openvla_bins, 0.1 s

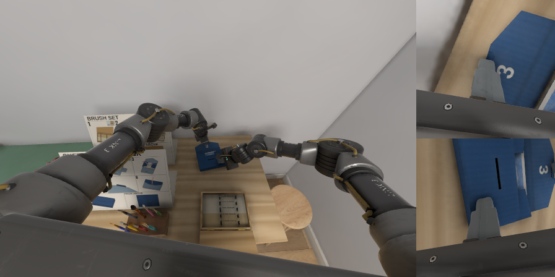R 68 128 792, -42 31 85, -28 -94 20, 0. L -17 21 909, 14 39 91, 31 86 -41, 0. Base. Camera 1503, 0 -65 -76

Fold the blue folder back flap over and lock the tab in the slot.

128 128 128 128 128 128 0 127 123 126 128 128 128 0 128 128 128
